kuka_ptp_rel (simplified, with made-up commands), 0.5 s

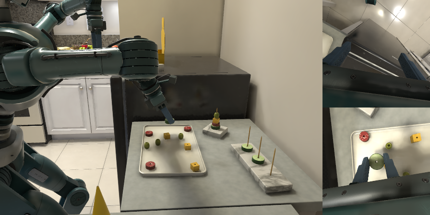R joints 96 33 -109 108 -121 75 97, 516 -136 77, 48 -12 -87, -24 -97 0, 32. L joints 137 58 -104 120 124 -101 62, 329 229 308, 0 0 -100, 0 100 0, 110. Torso joints 346. Base. Camera 151 -891 430, 38 86 -35, 92 -40 0

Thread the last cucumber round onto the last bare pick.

R: PTP_REL {A1 7.59, A2 15.04, A3 -1.69, A4 0.09, A5 6.22, A6 -4.21, A7 -15.96}
R: GRIP(31.0)
L: PTP_REL {A1 0.45, A2 -0.25, A3 0.31, A4 -0.72, A5 0.57, A6 -0.66, A7 -0.18}
SET_torso({t1 -5.6})
